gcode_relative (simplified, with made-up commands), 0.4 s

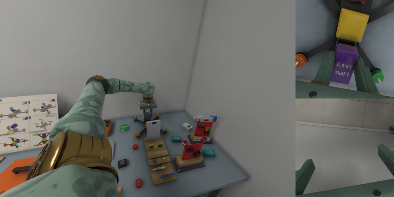R 398 -379 137, 0 0 -100, 0 100 0, 110. L 451 584 74, 0 0 -100, -95 31 0, 33. Base. Head 60 26. Camera 157 80 501, 45 78 -44, 86 -50 0

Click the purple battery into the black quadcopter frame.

T2 G91 G1 X0.0 Y0.5 Z-8.5 A0.0 B0.0 C0.0 S0.0
